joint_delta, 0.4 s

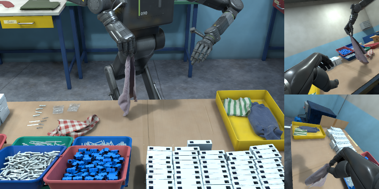R joints -16 114 20 123 101 -40 29, 411 -272 306, -5 16 -99, 95 30 0, 0, tips 16 40 125, 19 53 126, 7 45 63, -10 43 56, -22 41 51. L joints 30 67 -65 130 -62 -8 131, 358 82 174, 28 -67 -68, -60 43 -67, 42, tips 15 -18 124, 21 -75 125, 4 -75 125, -13 -76 122, -27 -78 110. Torso joints 298. Base. Camera 1429 -704 808, -76 36 -53, 44 90 -1

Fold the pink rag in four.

R477576554498524526559500t501517494i501485494m500500500r500500500l500500500 L500500500500500500500499t500499500i500500500m500500500r500500500 B500500500
